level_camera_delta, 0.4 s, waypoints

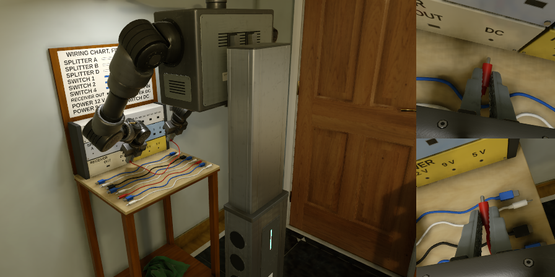R -208 536 1465, -38 82 43, 75 0 66, 11. L -398 602 1363, -41 82 40, 69 0 72, 11. Base. Camera 656, -1 35 94, 100 3 0

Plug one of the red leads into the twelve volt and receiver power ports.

R500500500500500500489 L489514510501498500489 B500500500
